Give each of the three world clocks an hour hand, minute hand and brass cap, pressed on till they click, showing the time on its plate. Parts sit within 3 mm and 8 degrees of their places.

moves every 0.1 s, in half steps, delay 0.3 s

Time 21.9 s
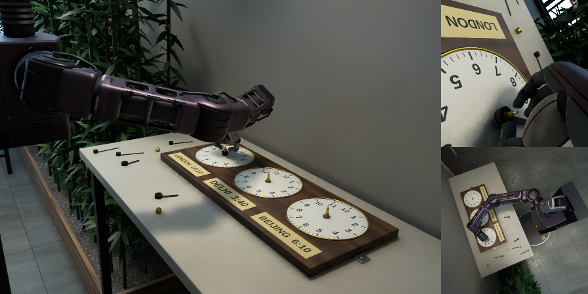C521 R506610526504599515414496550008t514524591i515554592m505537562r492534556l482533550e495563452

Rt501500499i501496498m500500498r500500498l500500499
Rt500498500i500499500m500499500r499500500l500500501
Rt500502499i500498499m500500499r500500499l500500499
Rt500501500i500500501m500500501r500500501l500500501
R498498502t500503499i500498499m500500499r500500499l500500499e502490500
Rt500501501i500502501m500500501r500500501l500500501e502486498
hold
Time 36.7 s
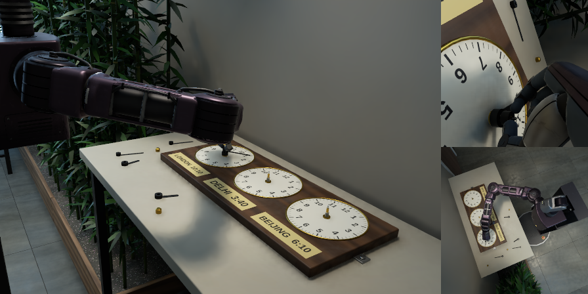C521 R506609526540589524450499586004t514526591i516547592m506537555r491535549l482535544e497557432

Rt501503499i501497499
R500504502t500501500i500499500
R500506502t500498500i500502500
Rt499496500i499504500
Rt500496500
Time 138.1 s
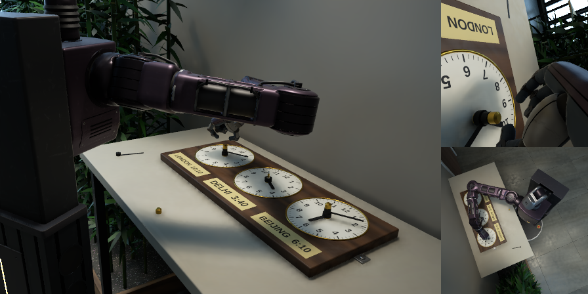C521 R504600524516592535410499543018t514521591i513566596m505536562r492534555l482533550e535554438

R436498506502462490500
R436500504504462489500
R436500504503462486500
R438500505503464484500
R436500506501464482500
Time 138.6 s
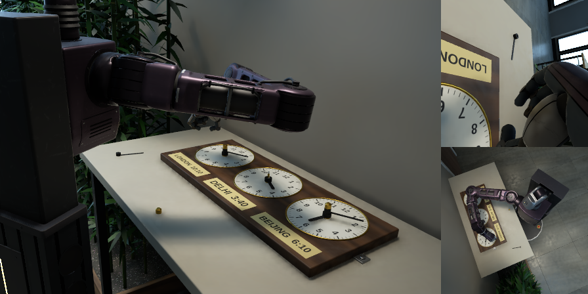C521 R489595526507592539401503510014t514521591i514559592m505536562r492534555l482533550e535555448

R436500506501464482500
R436500504499464482500e484492574
R436500504497464483500
R436500506497464485500e473486580
R436500506494462489500e471474578
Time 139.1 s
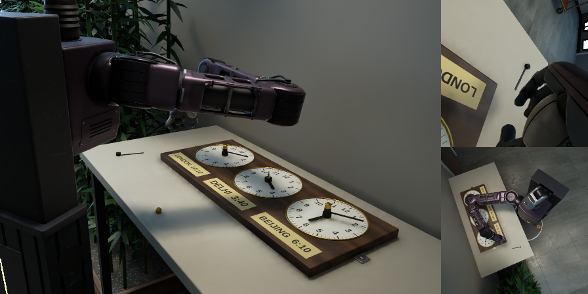C521 R474595527506590543404517478014t514521591i514559592m505536562r492534555l482533550e533557465

R436500504492462490500e467460577
R440498505491462494500e461450574
R442498507490462498500e461462566
R442498507489462502500e458472561
R444500506489462506500e459482555
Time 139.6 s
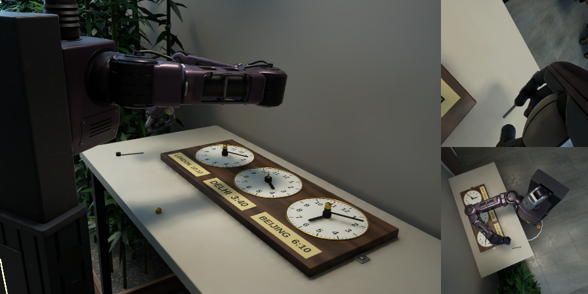C521 R458596528503591541419526448014t514521591i514559592m505536562r492534555l482533550e526552485

R448500504490462510500e460486547
R450500505491464515500e464496540
R454502506491466517500e465498536
R456510506490468519500e467508532
R458518506492468521500e468518529
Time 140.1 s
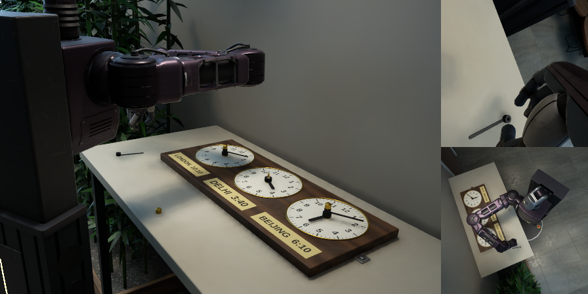C521 R443595529488594531440518422014t514521591i514559592m505536562r492534555l482533550e515544500

R463532503494472521500e471532523
R469542502496476520500e474532519
R477548502497484514500
R485546501499490508500
R494536501499496504500
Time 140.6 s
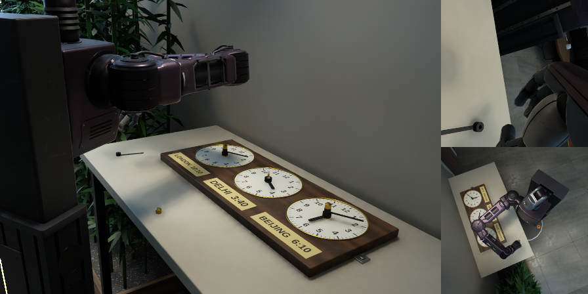C521 R432599530465592518463504407014t514521591i514559592m505536562r492534555l482533550e506548508

R496526499
R498514498
R498504500
hold
R498500500
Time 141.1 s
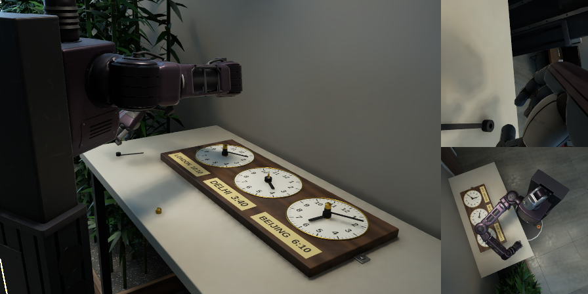C521 R429609531457589513471500404014t514521591i514559592m505536562r492534555l482533550e503555510

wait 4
R496500497
hold
hold
hold
R494508501
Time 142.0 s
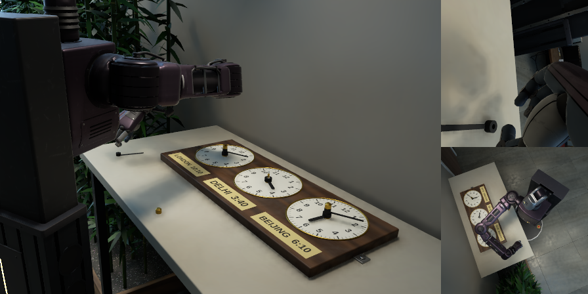C521 R429610531457589513471500404014t514521591i514559592m505536562r492534555l482533550e503556510

R489518504
R483530505500498500500
R478536506
R481534504e480516508
R485526503
R492516500
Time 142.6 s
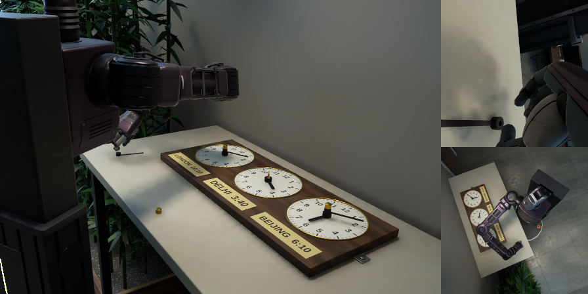C521 R427614531457589513472500404014t514521591i514559592m505536562r492534555l482533550e501558511

R494510501
R496504499
hold
hold
R498500500
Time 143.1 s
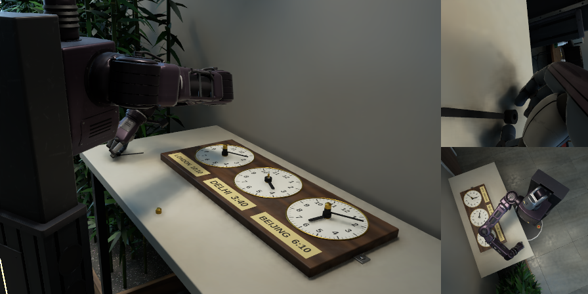C521 R424619532457589513472500404014t514521591i514559592m505536562r492534555l482533550e497561512

hold
Rt501502500i501495500
hold
Rt501503500i501495500
Rt500503500i500495500
Ri500495500
Rt500503500i501495500
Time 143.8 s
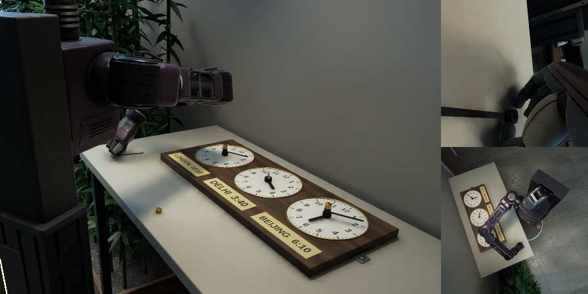C521 R424619532457589513472500404010t515523591i515554592m505536562r492534555l482533550e497562512

Rt500503500i501495500
Rt500499499i500499499
Rt500502498i500497498m500500499r500500498l501500499
Rt500503498i500496497m500500497l501500498
Ri500497499r500500497
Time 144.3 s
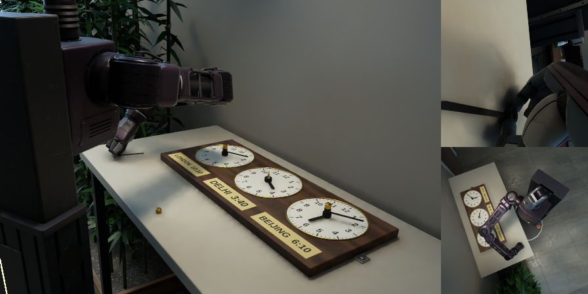C521 R424619532457589513472500404004t515526591i516549592m505536562r492534555l482533550e497562512

Rm500500497l500500498
Rt500502500r500500498
Rr500501498l500501499
Rl500501499
hold
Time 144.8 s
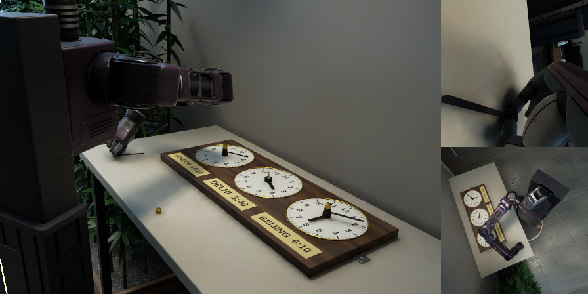C521 R424619532457589513471500404004t515526590i515549592m505536558r492534552l482533548e497562512

R498494500
R498486500
R498474500
R498464500
R498450500
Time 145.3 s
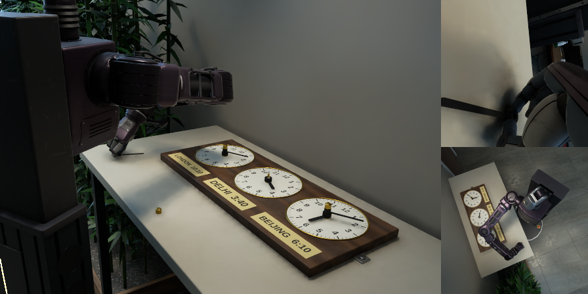C521 R424619532457589513472500404004t515526591i515549592m505536558r492535551l482534546e497561512

R498442500e508462501
R498438500e508456501
R498438500
R498446500
R498456498
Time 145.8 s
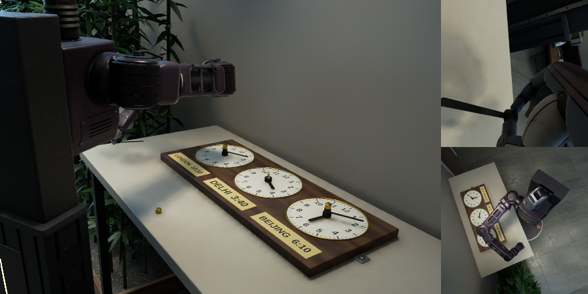C521 R424607532457589513471500404004t515526591i515549592m505536558r492535551l482534546e499556513

R498470498
R498480500
R498490500
hold
hold
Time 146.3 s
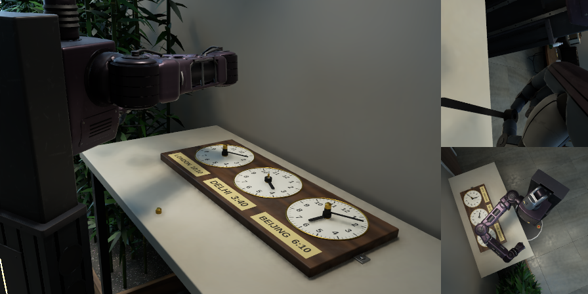C521 R424596532457589513472500404004t515526591i515549592m505536558r492535551l482534546e500548513

R498500500
B498506494
B495516483
B492529469
B489540457
B487550447
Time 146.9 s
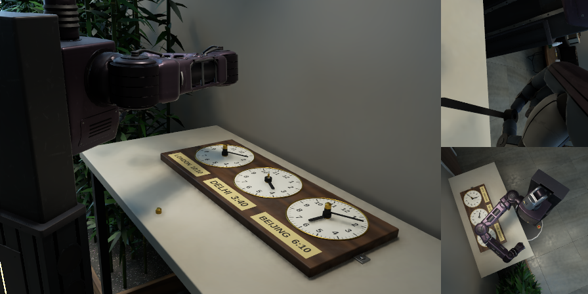C521 R424595532457589513471500404004t515526591i515549592m505536558r492535551l482534546e500548512

B485558438
B484563433
B484565430
B484566429
B484565431
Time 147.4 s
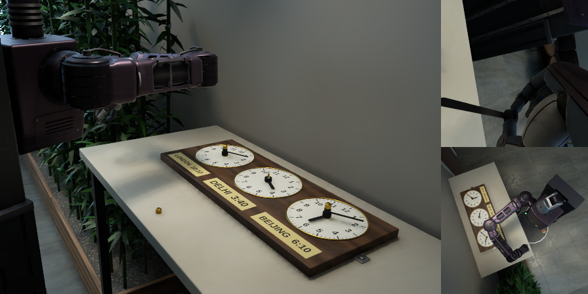C521 R414595535460589521454500411004t515526591i515549592m505536558r492535551l482534546e487548503

B485562435
B486555441
B488545451
B490535461
B493525474
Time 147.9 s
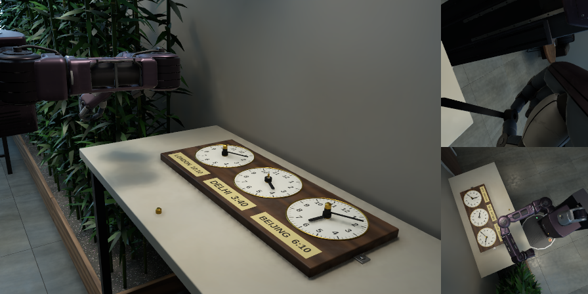C521 R403595541466589529436500424004t515526591i515549592m505536558r492535551l482534546e465548493

B497512487
hold
hold
hold
hold
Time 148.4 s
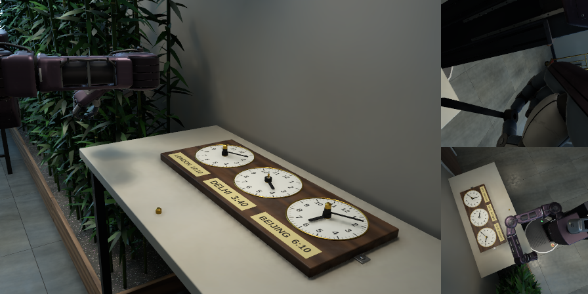C521 R397595546470590533427500432004t515526591i515549592m505536558r492535551l482534546e453548490

hold
hold
hold
R505500497498504500500
R511500494496508501500
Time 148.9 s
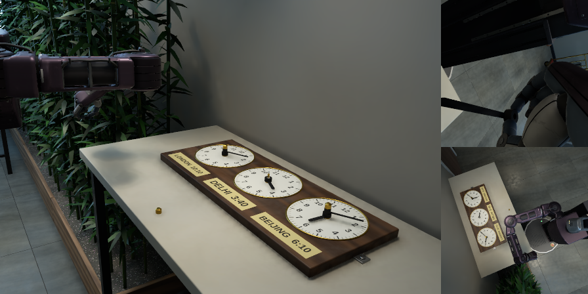C521 R398595546469589533427500432004t515526591i515548592m505536558r492535551l482534546e454548490

R520500490491516502500
R531500486487522504500
R543498480483528505500
R547498476481532504500
R552498475481536504500e518492448
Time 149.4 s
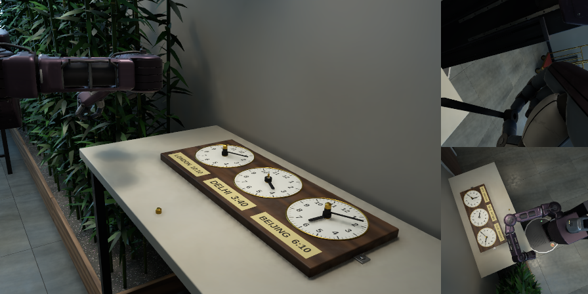C521 R402595544471590531422496438004t515526591i515548592m505536558r492535551l482534546e455548488

R552500475481536504500e515492452
R552498475481538503500e514494448
R550500475481536503500e512496449
R549500477484536501500e511488453
R549500477484536501500
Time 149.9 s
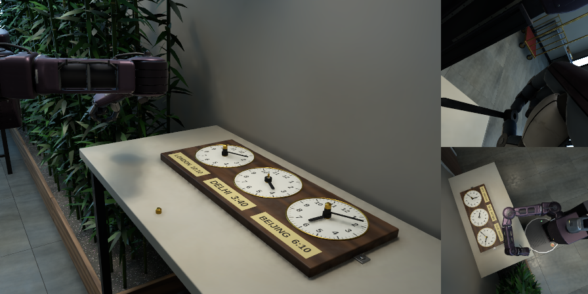C521 R415595538475594524408484465004t515526591i515548592m505536558r492535551l482534546e459548476

R549498477484538501500
R551496477482538501500
R552498475484538499500
R552498475484536499500
R550500475484538499500e500482457
